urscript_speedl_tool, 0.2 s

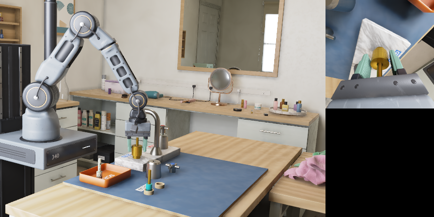R -81 386 1476, 1 100 0, -99 1 -12, 47. Base. Camera 470, 1 15 99, 100 -5 0

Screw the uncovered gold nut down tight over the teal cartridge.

speedl(in_tool([0.000, 0.000, 0.000, -0.01, 0.01, -2.04]), a=5)
rq_move(127)
set_base([0.000, 0.000, 0.00])
